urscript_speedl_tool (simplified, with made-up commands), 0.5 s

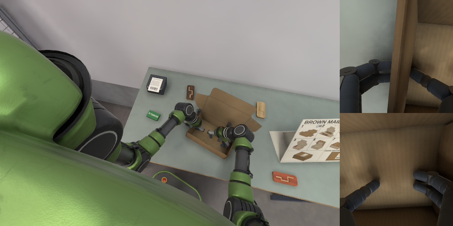R 285 915 291, 0 100 1, 84 0 -54, 60, tips 0 -39 137, 12 38 138, -12 38 138. L 144 918 386, 6 98 18, 84 5 -54, 26, tips 0 30 129, 12 -13 129, -12 -13 129. Base. Camera 926, 0 89 46, 100 0 0

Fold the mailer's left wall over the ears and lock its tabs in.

right: speedl(in_tool([0.000, 0.000, 0.000, 0.00, 0.00, 0.00]), a=5)
right: rq_move(124)
right: set_thumb([0.000, 0.000, 0.000])
right: set_index([0.000, 0.000, 0.000])
right: set_middle([0.000, 0.000, 0.000])
left: speedl(in_tool([0.004, 0.001, -0.005, -0.07, 0.41, -0.01]), a=5)
left: rq_move(240)
left: set_thumb([0.000, -0.008, -0.003])
left: set_index([0.000, 0.008, -0.002])
left: set_middle([0.000, 0.008, -0.001])
set_base([0.000, 0.000, 0.000])
